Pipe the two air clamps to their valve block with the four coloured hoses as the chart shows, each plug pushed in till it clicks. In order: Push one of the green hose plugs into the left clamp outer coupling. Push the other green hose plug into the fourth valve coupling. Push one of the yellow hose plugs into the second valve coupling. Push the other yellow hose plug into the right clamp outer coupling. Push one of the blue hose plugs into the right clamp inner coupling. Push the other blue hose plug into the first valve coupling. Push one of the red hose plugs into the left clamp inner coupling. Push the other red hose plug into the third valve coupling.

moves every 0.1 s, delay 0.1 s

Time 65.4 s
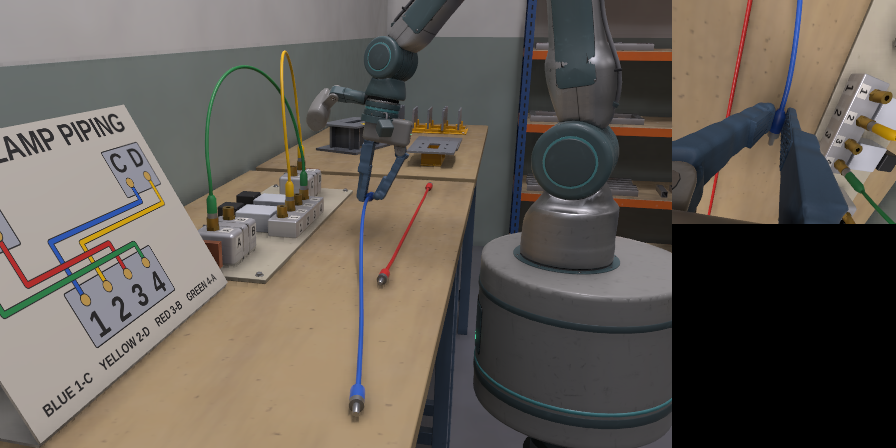C516 R512573557479597487406484529013e586449527

R479475535480514512500
R479479536479514513500
R479483536479513513500
R479485536479512513500
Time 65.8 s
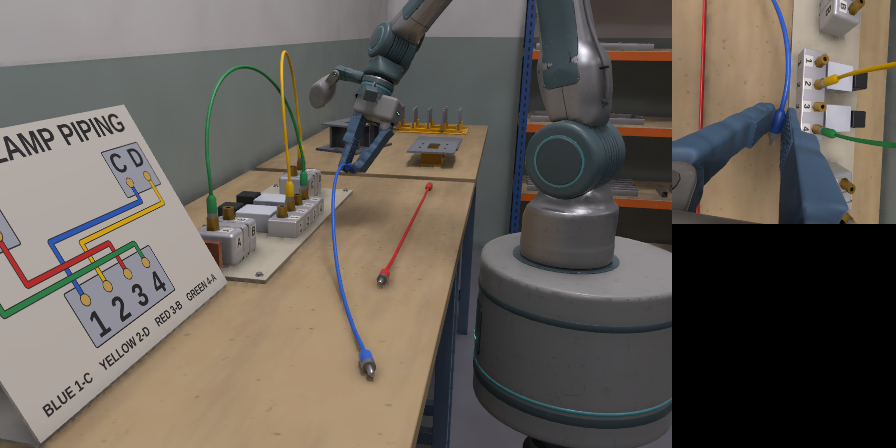C516 R503564572459585466416480551013e581452539

R479486535479511514500
R480486535480510515500
R481487534480510515500
R482488534479509515500
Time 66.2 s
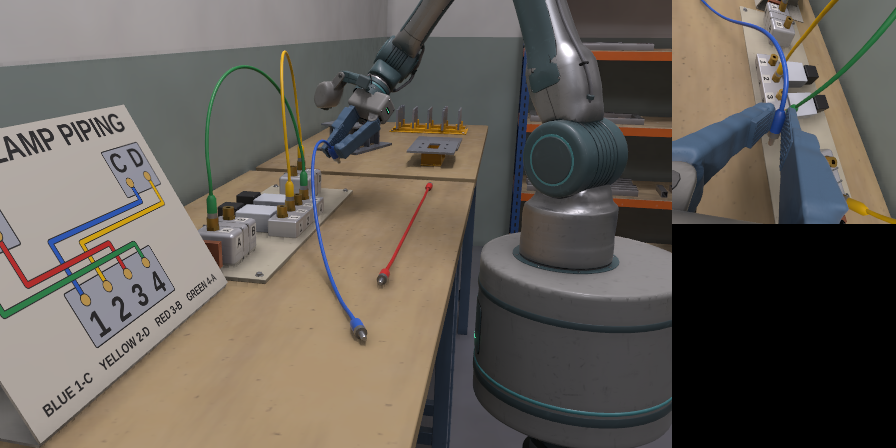C516 R495559587438562452429482568013e575458556

R482489534479509515500
R481490533479508515500
R481492532479508516500
R480494530480507516500
